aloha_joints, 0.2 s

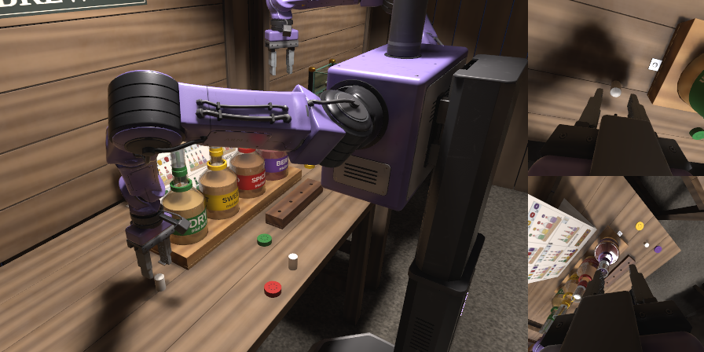R joints 143 45 43 95 -24 -102 100, 513 -276 382, 0 0 -100, -58 -81 0, 47. L joints 124 58 18 109 -70 -54 54, 431 367 69, 0 0 -100, 5 -100 0, 47. Torso joints 747. Base. Camera -190 795 671, 52 -72 -46, -81 -58 -1
[2.166, 1.020, 0.322, 1.897, -1.225, -0.934, 0.942, 0.50, 2.500, 0.789, 0.758, 1.652, -0.417, -1.784, 1.748, 0.50, 0.747, 0.000, 0.000, 0.000]

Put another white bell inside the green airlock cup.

[2.116, 1.004, 0.330, 1.879, -1.251, -0.891, 0.942, 0.50, 2.499, 0.788, 0.758, 1.650, -0.417, -1.784, 1.748, 0.50, 0.747, 0.000, 0.000, 0.000]
